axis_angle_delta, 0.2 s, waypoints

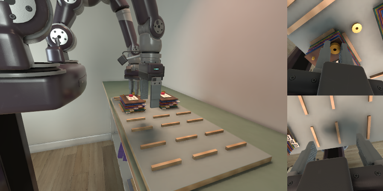R 354 -106 128, 1 0 -100, 0 -100 0, 86. L 384 187 84, 0 0 -100, 73 -68 0, 22. Base. Camera 185 -514 261, 33 91 -26, 94 -34 3

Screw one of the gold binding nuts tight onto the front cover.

right position: 0.0 0.0 0.0
left position: 0.1 -0.1 0.0; rotation: 0.01 0.02 -1.00 27.0; gripper: 0.0
base: 0.0 0.0 0.0
